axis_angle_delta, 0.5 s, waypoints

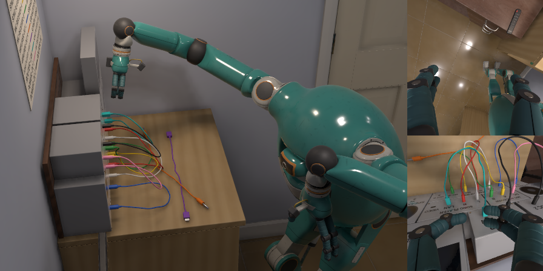R 505 -535 276, 29 14 -95, 38 89 25, 26, tips 0 -22 129, 12 21 131, -12 21 131. L 366 311 262, 0 0 -100, 0 -100 0, 126, tips 0 75 145, 12 -74 147, -12 -74 147. Base. Camera 1128 1046 1305, -43 -69 -58, -85 53 -1

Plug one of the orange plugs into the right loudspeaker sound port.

right position: -2.2 -1.6 -0.2; rotation: -0.89 0.39 -0.24 29.8; gripper: 2.7; thumb: 0.0 0.0 0.0; index: 0.0 0.0 0.0; middle: 0.0 0.0 0.0
left position: 0.0 0.0 -0.1
base: 0.0 0.0 0.0
